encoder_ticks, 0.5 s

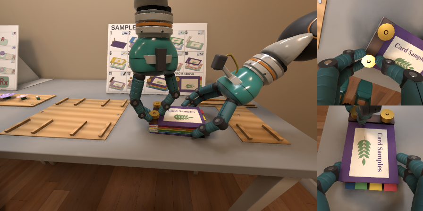R joints 66 72 -70 117 -80 37 -129, 418 -105 26, 11 67 -73, 99 -8 7, 87, tips 0 -53 146, 12 51 147, -12 50 147. L joints 96 33 -78 100 88 -85 -169, 409 -7 52, 0 1 -100, 25 -97 -1, 15, tips 0 16 145, 12 -15 146, -12 -17 147. Torso joints 472. Base. Head -3 30. Camera 198 -5 188, 87 -4 -50, -5 -100 0
2798,2865,1249,3376,1133,2466,575,87,0,-53,146,12,51,147,-12,50,147,3136,2427,1156,3183,3050,1086,124,15,0,16,145,12,-15,146,-12,-17,147,472,0,0,2048,2014,2389

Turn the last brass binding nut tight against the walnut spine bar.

2798,2863,1248,3374,1132,2466,576,72,0,-48,146,12,46,147,-12,46,147,3138,2430,1153,3182,3055,1092,337,26,0,22,145,12,-20,147,-12,-22,147,472,0,0,2048,2014,2388
